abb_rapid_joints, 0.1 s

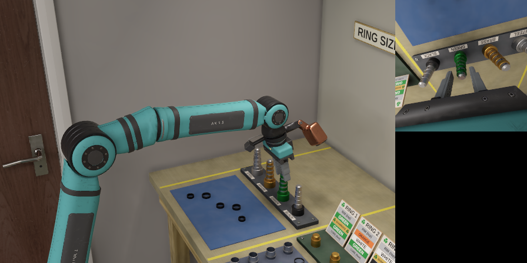R joints -7 11 87 -1 70 5, 809 86 105, 21 1 -98, -3 100 0, 38. Camera 72 -1310 999, 29 86 -43, 94 -33 -4
MoveAbsJ [-6.8,10.6,86.8,-0.9,70.3,5.2], vmax, fine, tool0;
g_MoveTo 38.1;

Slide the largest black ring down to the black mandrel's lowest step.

MoveAbsJ [-6.9,9.4,88.1,-0.9,70.1,5.3], vmax, fine, tool0;
